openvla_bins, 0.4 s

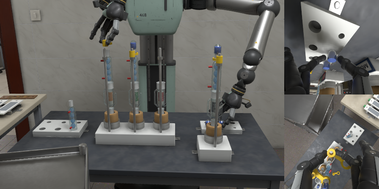R -142 -214 1222, -31 95 7, -58 -25 78, 16, tips 0 -19 144, 23 78 145, 0 15 146, -23 78 145. L 364 126 1419, -40 89 21, 16 30 -94, 29, tips 0 25 144, 23 -102 129, 0 -22 146, -23 -102 129. Base. Camera 611, -3 -95 -31

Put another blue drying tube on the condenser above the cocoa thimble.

126 139 131 131 132 130 2 128 128 128 128 128 128 128 128 128 128 128 128 128 128 128 128 128 128 25 128 122 126 128 129 129 128 137 125 128 129 129 128 128 128
